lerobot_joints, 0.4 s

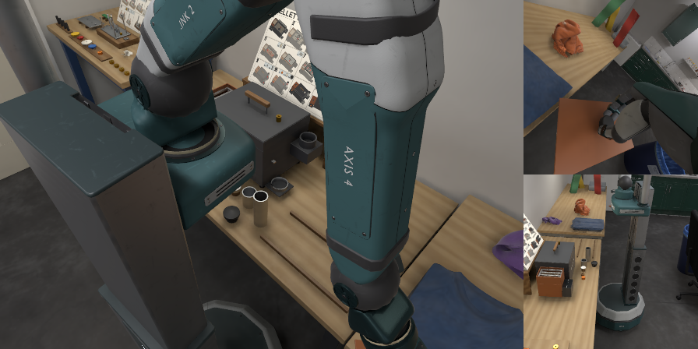R joints 96 40 128 -25 0, 28 -469 1096, 0 0 -100, -10 -99 0, 18, tips 15 29 124, 20 62 126, 4 63 125. Torso joints 923. Base. Camera -203 -390 1658, 55 45 -70, 64 -76 1
{"j1.pos": 96.0, "j2.pos": 39.8, "j3.pos": 128.1, "j4.pos": -24.7, "j5.pos": -0.3, "grip.pos": 19, "thumb_x.pos": 14.6, "thumb_y.pos": 29.2, "thumb_z.pos": 124.4, "index_x.pos": 20.4, "index_y.pos": 61.6, "index_z.pos": 125.8, "middle_x.pos": 4.1, "middle_y.pos": 63.0, "middle_z.pos": 125.1, "t1.pos": 923.2, "forward.pos": 0.0, "left.pos": 0.0, "turn_left.pos": 0.0}

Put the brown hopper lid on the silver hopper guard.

{"j1.pos": 95.6, "j2.pos": 39.6, "j3.pos": 128.1, "j4.pos": -24.7, "j5.pos": -0.1, "grip.pos": 3, "thumb_x.pos": 16.7, "thumb_y.pos": 55.2, "thumb_z.pos": 114.4, "index_x.pos": 20.3, "index_y.pos": 44.6, "index_z.pos": 118.9, "middle_x.pos": 4.1, "middle_y.pos": 55.0, "middle_z.pos": 121.1, "t1.pos": 923.3, "forward.pos": 11.8, "left.pos": -0.1, "turn_left.pos": -1.3}
